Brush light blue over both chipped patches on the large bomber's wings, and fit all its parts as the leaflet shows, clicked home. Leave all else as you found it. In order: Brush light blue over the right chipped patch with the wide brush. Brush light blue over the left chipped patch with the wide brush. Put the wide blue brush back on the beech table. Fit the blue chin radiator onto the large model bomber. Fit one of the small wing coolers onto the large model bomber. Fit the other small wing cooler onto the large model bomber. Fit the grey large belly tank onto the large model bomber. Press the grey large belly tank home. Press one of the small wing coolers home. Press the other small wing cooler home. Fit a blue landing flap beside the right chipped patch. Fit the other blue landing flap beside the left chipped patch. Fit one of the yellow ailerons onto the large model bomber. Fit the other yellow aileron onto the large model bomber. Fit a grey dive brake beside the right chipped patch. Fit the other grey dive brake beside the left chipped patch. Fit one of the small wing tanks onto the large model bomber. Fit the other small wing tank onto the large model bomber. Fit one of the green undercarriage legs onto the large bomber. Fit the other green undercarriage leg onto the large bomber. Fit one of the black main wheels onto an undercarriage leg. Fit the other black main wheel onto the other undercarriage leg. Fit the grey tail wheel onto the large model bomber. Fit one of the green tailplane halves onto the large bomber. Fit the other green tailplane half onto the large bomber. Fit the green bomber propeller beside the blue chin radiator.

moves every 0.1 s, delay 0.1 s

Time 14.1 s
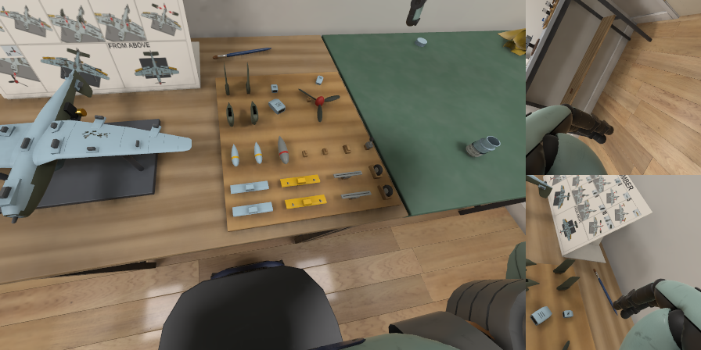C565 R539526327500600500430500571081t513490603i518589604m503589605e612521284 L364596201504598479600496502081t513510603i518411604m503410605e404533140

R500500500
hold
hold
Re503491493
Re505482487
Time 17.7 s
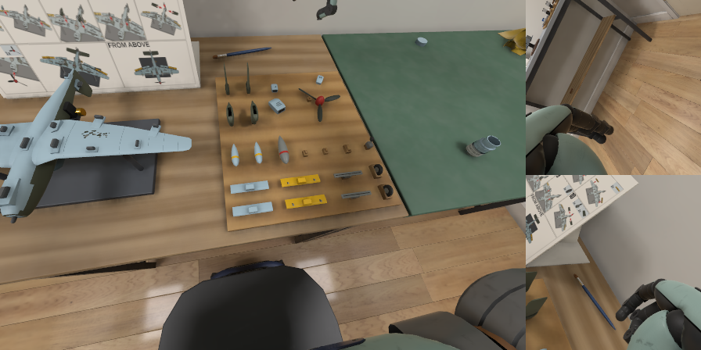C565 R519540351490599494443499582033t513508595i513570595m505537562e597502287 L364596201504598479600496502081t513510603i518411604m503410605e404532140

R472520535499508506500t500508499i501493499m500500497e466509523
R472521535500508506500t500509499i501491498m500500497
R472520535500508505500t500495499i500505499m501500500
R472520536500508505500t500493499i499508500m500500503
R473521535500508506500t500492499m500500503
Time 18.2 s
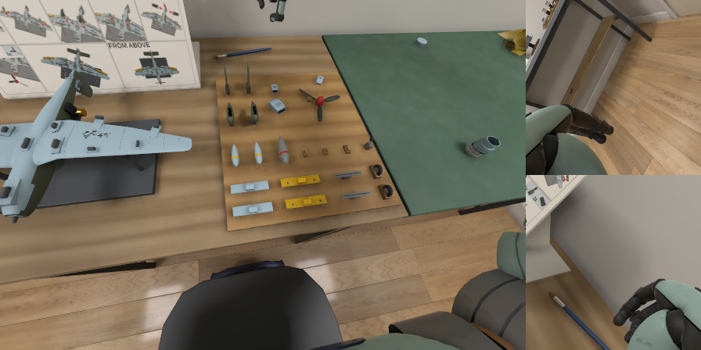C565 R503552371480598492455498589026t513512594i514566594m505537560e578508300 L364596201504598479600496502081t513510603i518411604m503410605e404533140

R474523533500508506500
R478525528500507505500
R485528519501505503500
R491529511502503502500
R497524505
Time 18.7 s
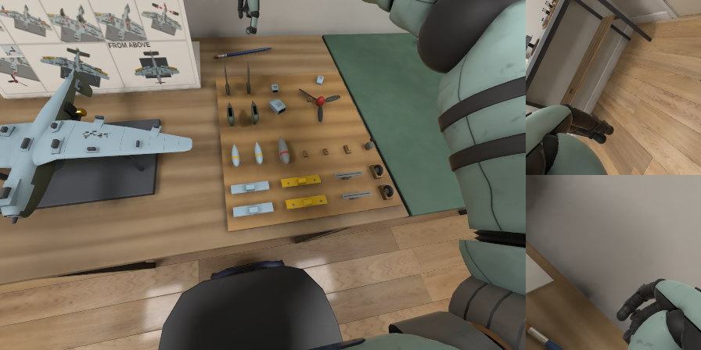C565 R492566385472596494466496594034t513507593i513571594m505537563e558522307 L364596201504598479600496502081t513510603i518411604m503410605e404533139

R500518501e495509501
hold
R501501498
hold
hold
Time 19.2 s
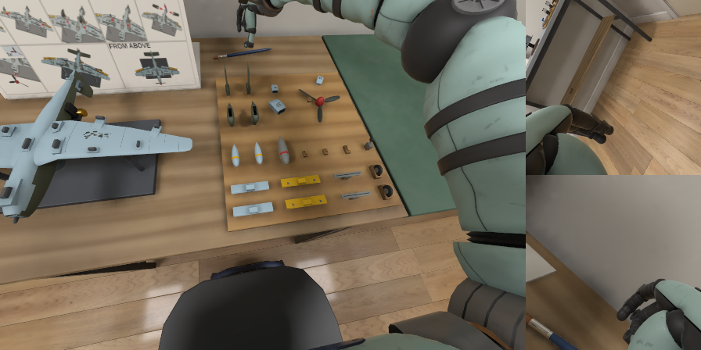C565 R491573386471596495466495594034t513507593i513571594m505537563e556526308 L364596201504598479600496502081t513510603i518411604m503410605e404533140

hold
hold
R502498499
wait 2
R501503498t500501499i500499498
R501508497t500508497i500494497
R501510497t501513498i501489498
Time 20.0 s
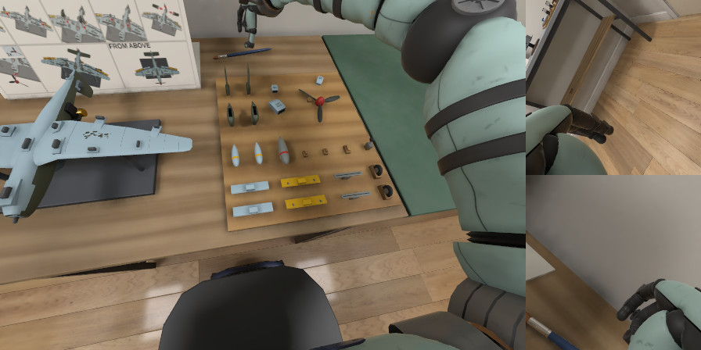C565 R491574386471596495466495594034t513507593i513571594m505537563e556527308 L364596201504598479600496502081t513510603i518411604m503410605e404533140

R501510498i501489499
R501510498t501510499i501490500
R500510498t500502499i501497499m500500499
R501510498t499495500i500498500m500500499
R501508499t500499500i500498500m500500499
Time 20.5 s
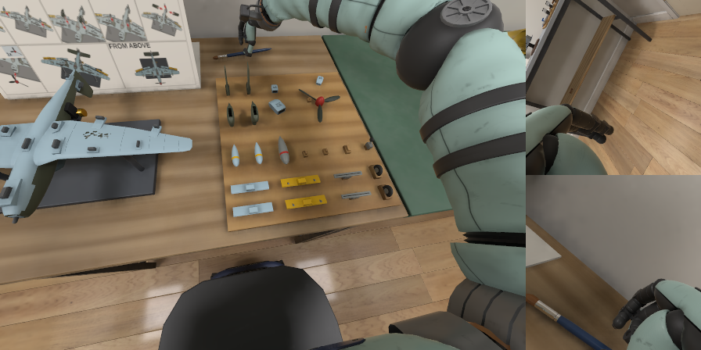C565 R491581386471596495466495594014t514521591i514558591m505537563e557530308 L364596201504598479600496502081t513510603i518411604m503410605e404533140

R501504499t500501500m500500501
Rm500500501
Rt500504500
Rt501507498i502492497m500500499
Rt500502500i500499500m500501500
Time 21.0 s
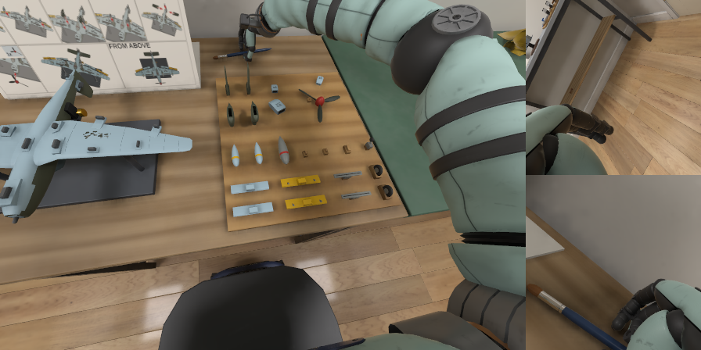C565 R491583386471596495466495594013t514521591i514556591m505536563e557531308 L364596201504598479600496502081t513510603i518411604m503410605e404533140

R501500499t500503499i500496499m500500499 L501498500
R501501499t500499501i499504502m500500501
R501501498
R501502498t500498501
Ri500501500
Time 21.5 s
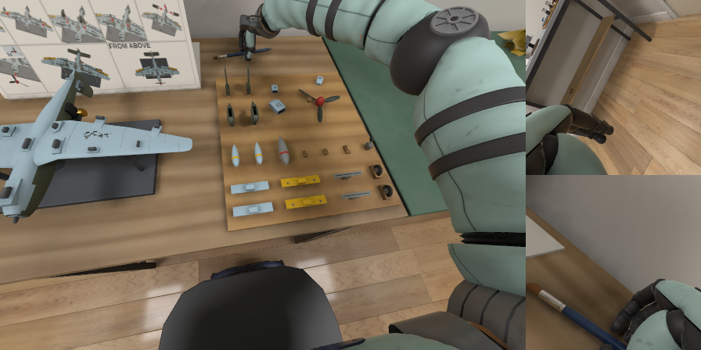C565 R491584386471596495467495594008t514525590i515555592m505537562e556532309 L364596201504598479600496502081t513510603i518411604m503410605e404533140

hold
Rt500496502
hold
Rt500500502i500497500
Rt500502502i500495500
R501500498t500502501
Rt500502501i501495500
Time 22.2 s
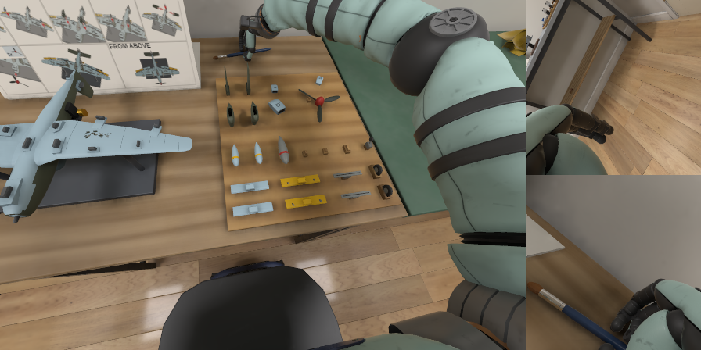C564 R491584386471596495467495594007t515525590i515554592m505537563e556532309 L364596201504598479600496502081t513510603i518411604m503410605e404533140

Rt500502501i501495500
Ri501495500
Rt500502501i501495500
Rt500503500i501495499
Rt500504500i500499500
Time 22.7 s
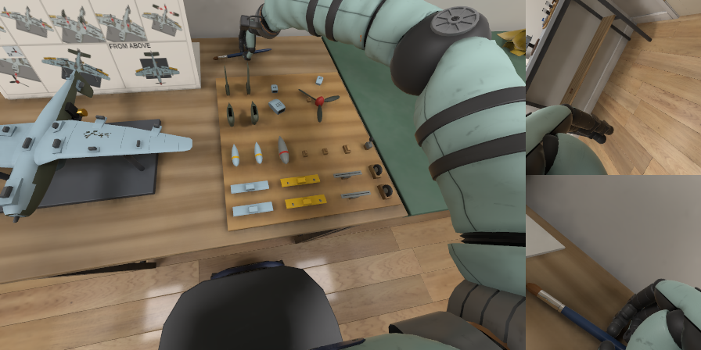C565 R491584386471596495466495594001t515528590i516547592m505537563e556532309 L364596201504598479600496502081t513510603i518411604m503410605e404533140

Rt500501499i500498498m500500499
Rt500503498i500496497m500500498
Rt500504497i501494496m500500497
hold
R501499499t500505499m500500497
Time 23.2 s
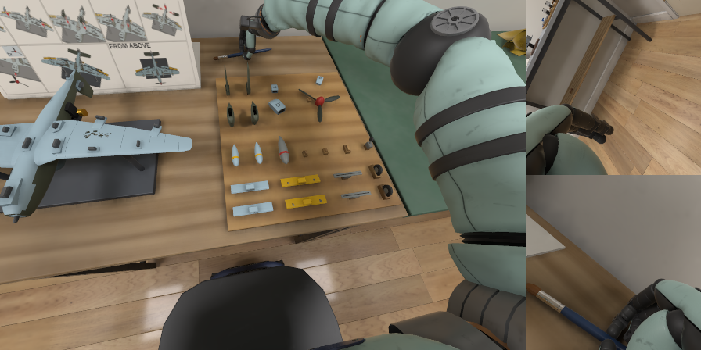C565 R491584386471596495467495594000t515529589i516545591m505537561e557532309 L364596201504598479600496502081t513510603i518411604m503410605e404533140

hold
R501498499m500500497
R501495499t500506498i500495498
R501493499t500504499i500496499m500500497
R501491498t500502499i500497499
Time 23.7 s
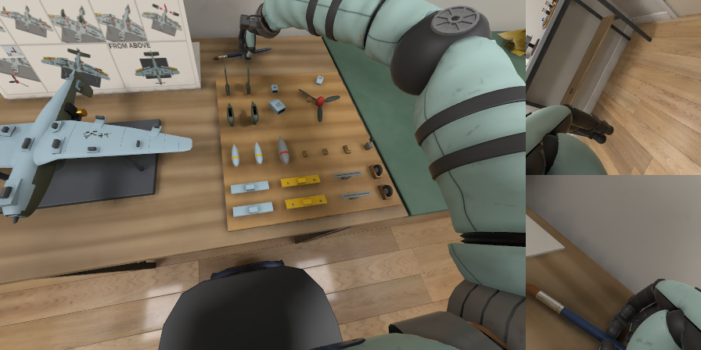C565 R491583386471596495466495594000t515529590i516545591m505537557e557531308 L364596201504598479600496502081t513510603i518411604m503410605e404533140

R501488498
R501484499
R501481499
R501481499m500500501
R501484498
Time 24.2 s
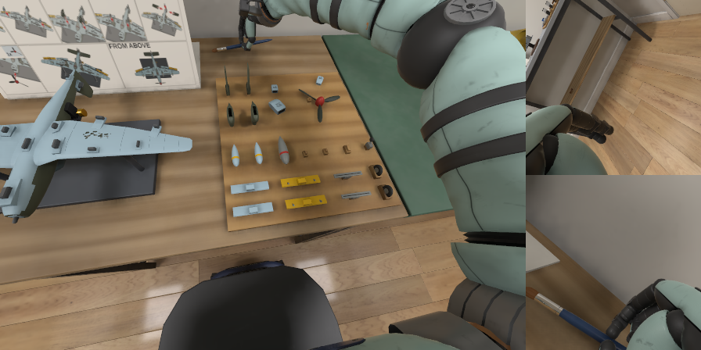C565 R491577386471596495467495594000t515529590i516545592m505537555e557528308 L364596201504598479600496502081t513510603i518411604m503410605e404533140

R501490498
hold
hold
R508494494501500497500
R516489488502500493500
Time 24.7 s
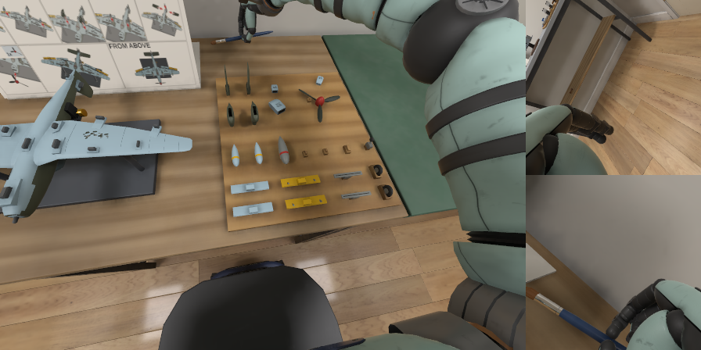C565 R491573386471596495467495594000t515529590i516545592m505537556e557527308 L364596201504598479600496502081t513510603i518411604m503410605e404533140

R524483483503499489500
R530480479504498486500t501504498e521468490
R534478476505498484500i501496498m500501499
R535477475505498483500t501505498m500501498
R536476475505498483500i501495497
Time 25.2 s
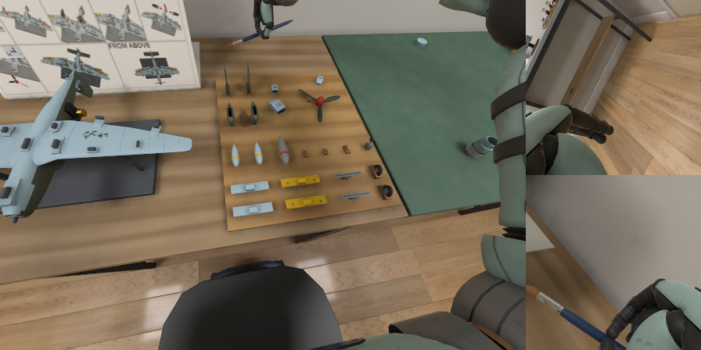C565 R504565377492600502464495593000t515529590i516545592m505537556e569511303 L364596201504598479600496502081t513510603i518411604m503410605e404533140

R536476475505498483500t501506498m500500498
R536476475506498482500i501494497
R536477475506498482500t500507497
R536477475505498482500
R536477475506498483500
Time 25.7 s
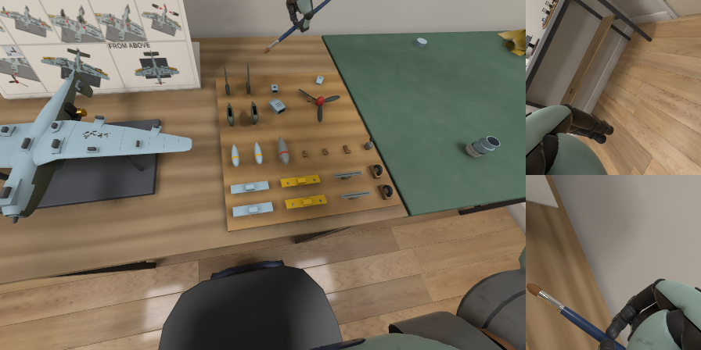C565 R524553364523596515459496591000t515529590i516544592m505537553e583497292 L364596201504598479600496502081t513510603i518411604m503410605e404533140

R537477475506498483500
R537477474506499483500e524497482
R536477474506499482500e526505485
R536478476507498482500e527509486
R537478476507498483500e527510484
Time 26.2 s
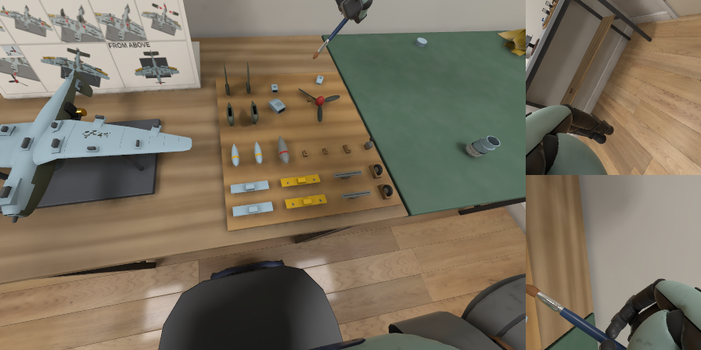C565 R544540351550582528454498589000t514529590i516544592m505537553e597494281 L364596201504598479600496502081t513510603i518411604m503410605e404532140

R536478475507499483500e526510483
R534480476507499484500e523512484
R530482480506499486500e521513485
R524485485505500489500e515513490
R517489489503500492500
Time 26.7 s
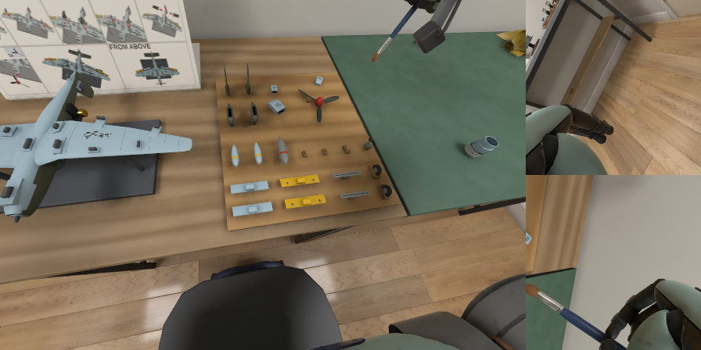C564 R563530340569560540450499587000t514529590i516544592m505537553e612501271 L364596201504598479600496502081t513510603i518411604m503410605e403533140

R509494494
R503497497500501498500t502505497
Rt501503498i500496498
Rt501503499i500497499m500500501
Rm500500502
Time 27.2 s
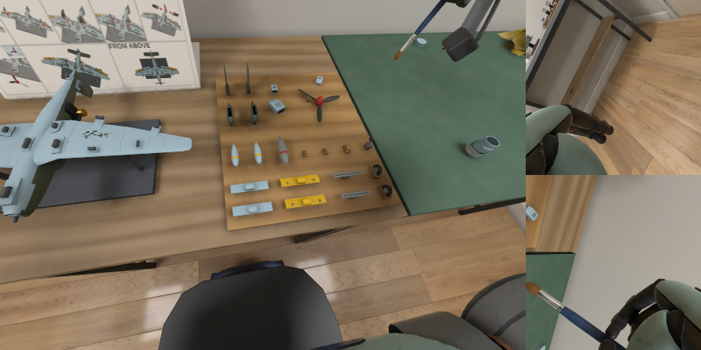C565 R568527337573554541451501587000t515529590i516544592m505537553e615503269 L364596201504598479600496502081t513510603i518411604m503410605e403533140

hold
R501494498501500500500m500500502 L501496499
R501485497e502499503 L501489498e496491498
R501477496501500500500e502495505 L500480498501500500500e492484497
R501475497e501489504 L500476498e488479497
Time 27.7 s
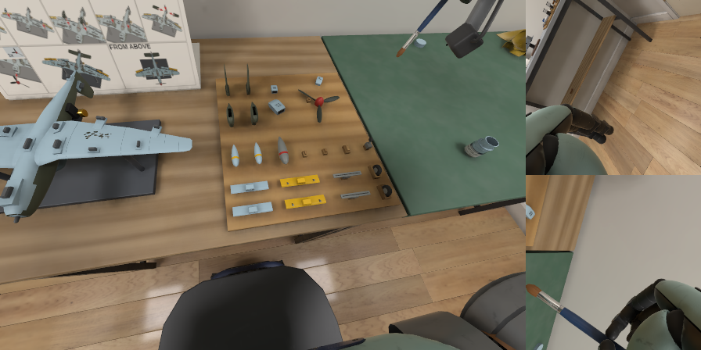C564 R568525337574553542451500587000t515529591i516544592m505537555e615505270 L364596202504598479600496502081t513510603i518411604m503410605e403533140

R500480499e499489504 L501478498e486478500
R500487501e499492505 L501484500e485480502
R500496503499500500500e500502506 L500492501499500500500
R500502503e499507506
hold
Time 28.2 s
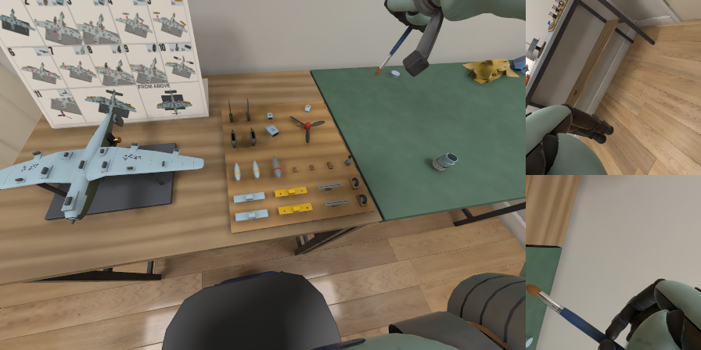C560 R566532346573553542450500587000t515529591i516544593m505537556e613516282 L362602210504598480600496503081t513510603i518411604m503410605e396538148

hold
L501498498500500500500
hold
B496503500
L500499500 B487511499
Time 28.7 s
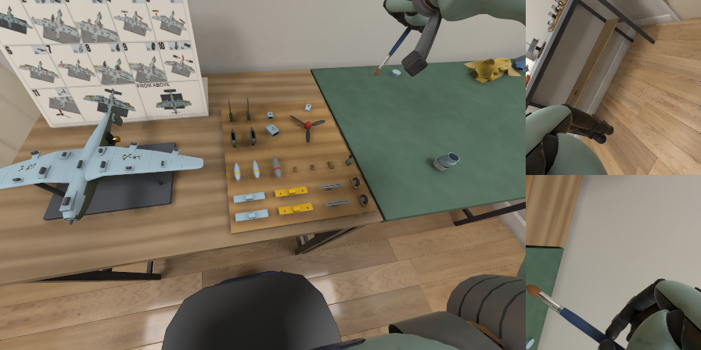C560 R566532346573553542450500587000t515529591i516544593m505537556e613517282 L363601210504598479600496503081t513510603i518411604m503410605e397538148

B475521499
B466529499
B460533498
B457535498
B458535498
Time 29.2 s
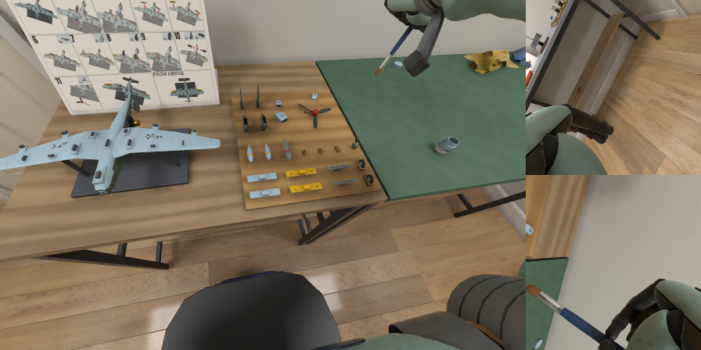C560 R566532346573553542450500587000t515529591i516544593m505537556e613517281 L362602209505598479600496503081t513510603i518411604m503410605e397538147

B463531498
B471524498
B483514499
hold
hold
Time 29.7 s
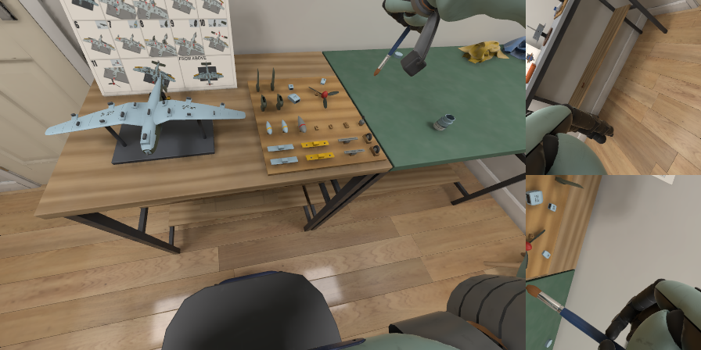C560 R566531347574553542450500587000t515529591i516544593m505537556e615517284 L363602211505598480600496503081t513510603i518411604m503410605e397538150

hold
hold
hold
hold
hold
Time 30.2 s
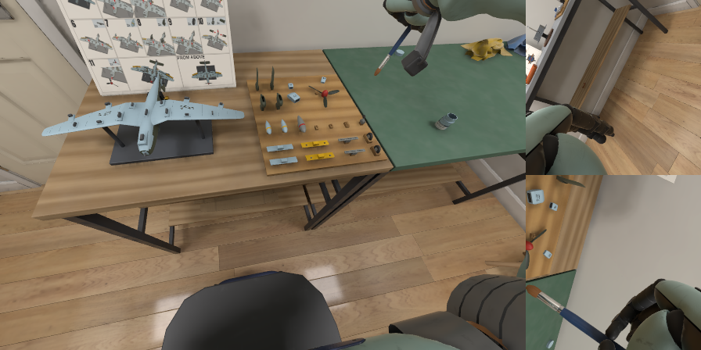C560 R566532346573553542450500587000t515529591i516544593m505537556e613517282 L362601210504598479600496503081t513510603i518411604m503410605e397538147

hold
hold
hold
R511500500
R522503502
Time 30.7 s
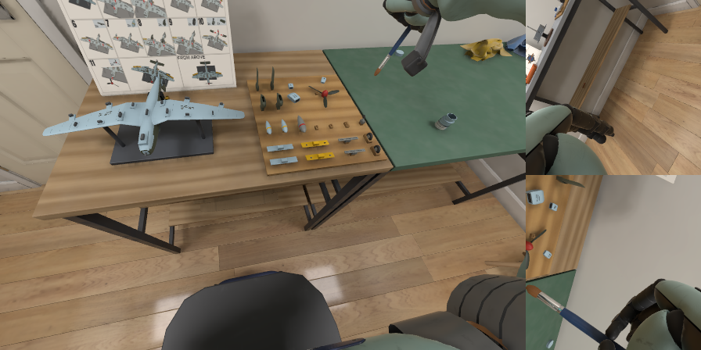C560 R566532346573554542450500587000t515529591i516544593m505537556e613517282 L362601210504598479600496503081t513510603i518411604m503410605e396538148

R534506504
R543508506
R548510507
R550510507
R550509507i501496497
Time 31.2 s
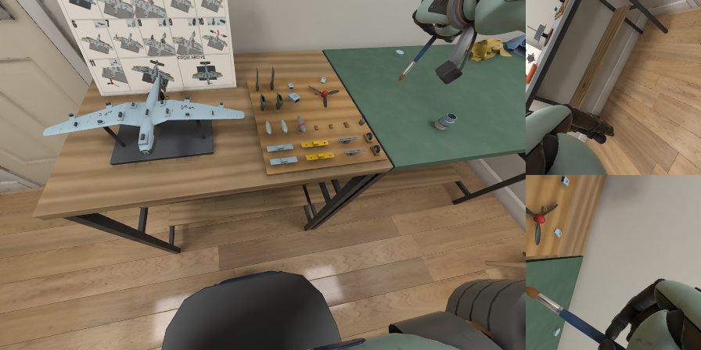C560 R584537350573554542450501587000t515529591i516544593m505537556e623519268 L362601210505598479600496503081t513510603i518411604m503410605e396538148

R550509507t501504498
R550510508t501505498i501495497m500500499
R550510508t501506497i501495497m500500498
R550510507i501494497
R550510507501499501500t500507496i501494496m500501498
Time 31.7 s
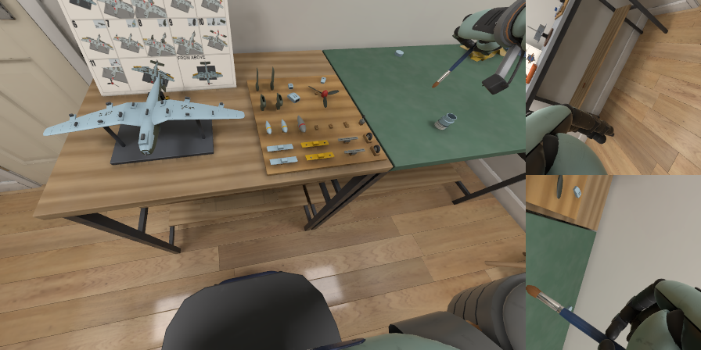C560 R612543355574553542450501587000t515529591i516544592m505537555e628518252 L362601210505598479600496503081t513510603i518411604m503410605e396538148

R550510507
R550510507
R548512507
R544516507
R532523505
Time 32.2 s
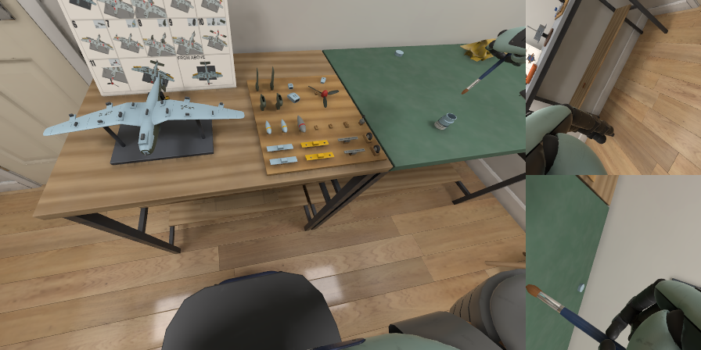C560 R640549359573554543450500586000t515529591i516544592m505538553e628517249 L362601210504598479600496503081t513510603i518411604m503410605e396538148

R520528503
R509526501t501506497i501495497
R501520500t501504498i501497498
R499510499t500503499m500499501
Rm500499502
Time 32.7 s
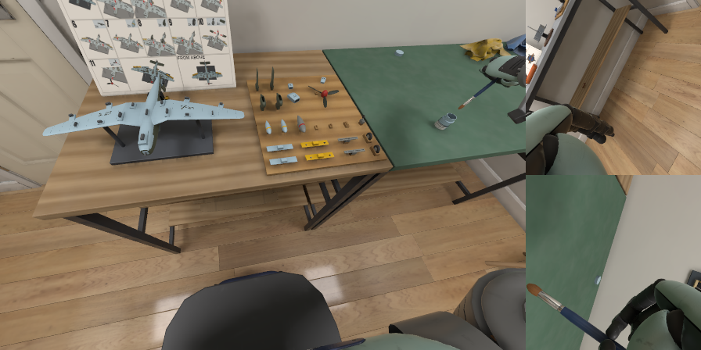C560 R650563361573554543450500586000t515529590i516544592m505538553e628519252 L362601210504598479600496503081t513510603i518411604m503410605e396538148

hold
Rm500500502
hold
hold
R499499499
R498498499
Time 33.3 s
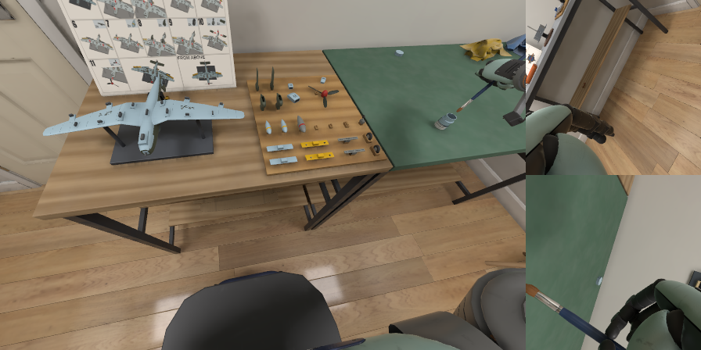C560 R650564361573554543450500586000t515529591i516544592m505537556e628519252 L362601210504598479600496503081t513510603i518411604m503410605e396538148

hold
hold
hold
R502502500
R504506500
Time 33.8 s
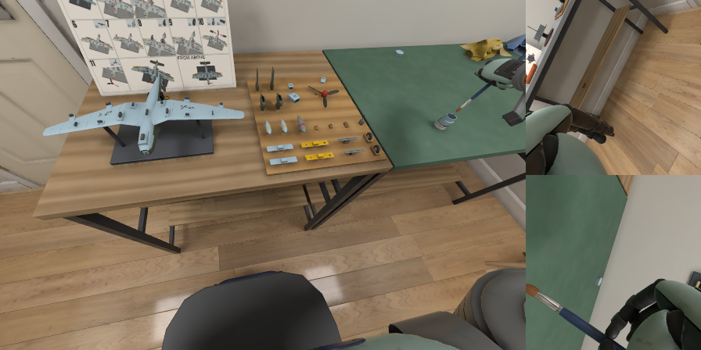C560 R650564361573554543450500586000t515529591i516545592m505537556e628519252 L362601210504598479600496503081t513510603i518411604m503410605e396538148

R503509500
R500510499
R498512498
R498513497
R498512497
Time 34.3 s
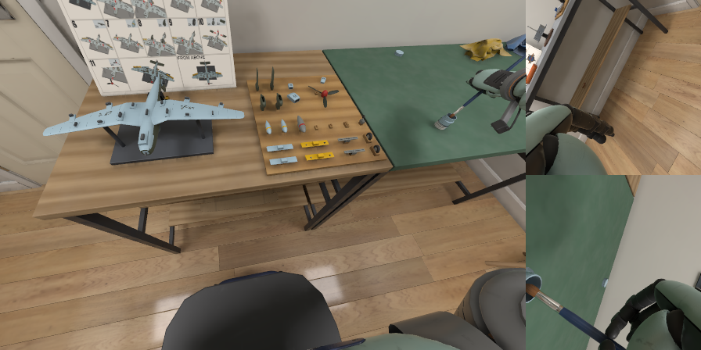C560 R650571361573554543450500586000t515529591i516545592m505537556e628521254 L362601210504598479600496503081t513510603i518411604m503410605e396538148

R497510498
R498505498
hold
R501492500
R502485501
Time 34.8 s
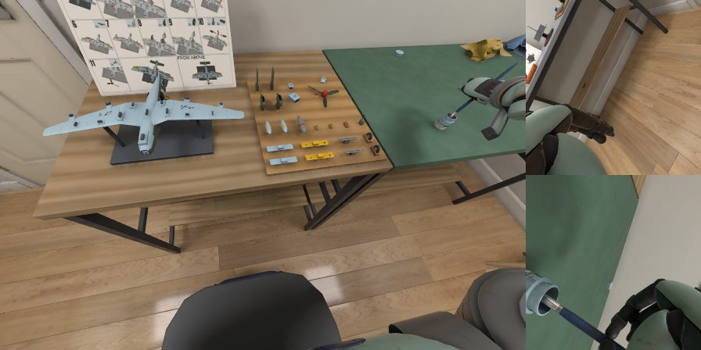C560 R650574361573554543450500586000t515529591i516545592m505537556e628521255 L362601210504598479600496503081t513510603i518411604m503410605e396538148

R502482500
R502481500
R501478500
R500475500t501504498i500497499
R500478499
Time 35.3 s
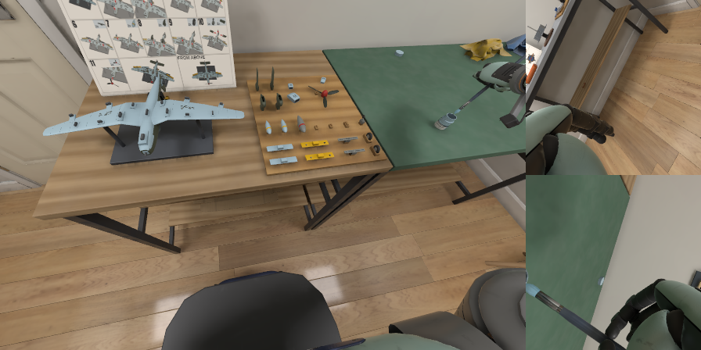C560 R651564361573554543450500586000t515529591i516545592m505537556e628520253 L362601210504598479600496503081t513510603i518411604m503410605e396538148

R500483499
R500490499
hold
hold
R489497498500499500500
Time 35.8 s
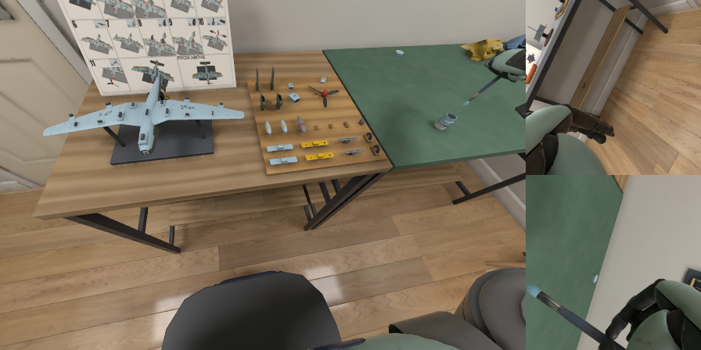C560 R651559361573554543450500586000t515529591i516545592m505537556e628519252 L362601210504598479600496503081t513510603i518411604m503410605e396538148

R477495497499497500500
R466494496499496501500
R458495495499495502500
R452494495499494502500
R449494495499494502500t501505498i501496498
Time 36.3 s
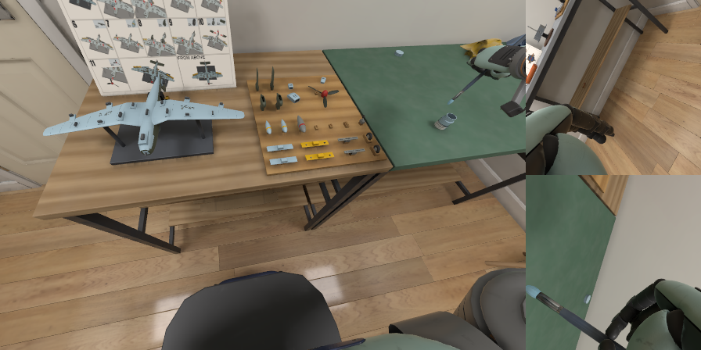C560 R634557360569556547444500583000t515529591i516545593m505537556e628518250 L362601210504598479600496503081t513510603i518411604m503410605e396538148

R448494495498494502500t501505497i501495497m500500499
R448493495498494502500t501506497m500500498
R448493495498494503500i501494497
R449494495498493503500t501507496i501493496m500500498
R449494495498493502500t501506497i501494497
